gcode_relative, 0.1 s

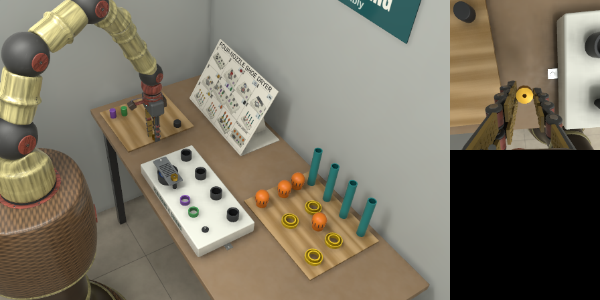R 470 331 848, 0 0 -100, 19 -98 0, 25. Base. Camera 228 -1116 2144, 25 68 -69, 95 -31 4

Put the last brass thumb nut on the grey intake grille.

G91 G1 X-1.0 Y-8.8 Z5.3 A-0.3 B0.1 C3.9 S22.2
